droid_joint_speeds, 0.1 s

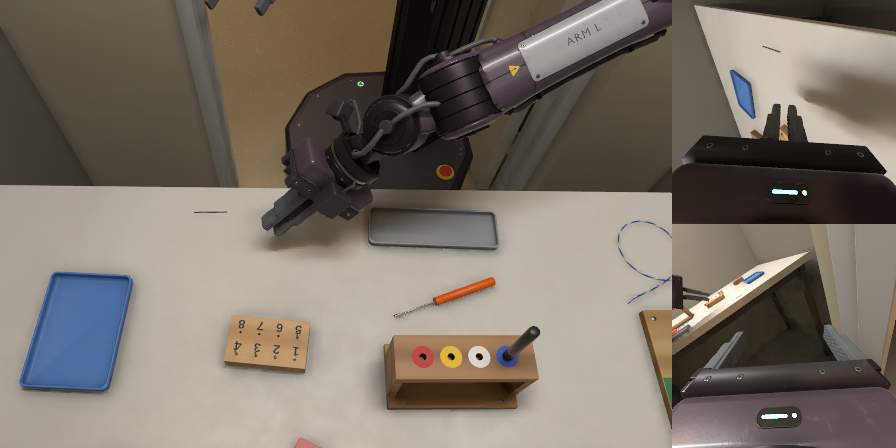R joints -21 42 -57 104 38 13 -138, 337 -85 9, 87 45 -20, 37 -86 -34, 110. L joints -6 65 -17 101 -22 -15 -43, 537 354 61, 71 -20 -68, -56 44 -70, 9. Torso joints 773. Camera 714 679 721, -32 -37 -87, -81 59 5

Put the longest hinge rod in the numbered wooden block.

[0.00, 0.00, 0.00, 0.00, 0.00, 0.00, 0.00, 0.00, 0.36, 0.06, -0.56, -0.01, 0.13, 0.18, -1.75, 0.91, 0.000]
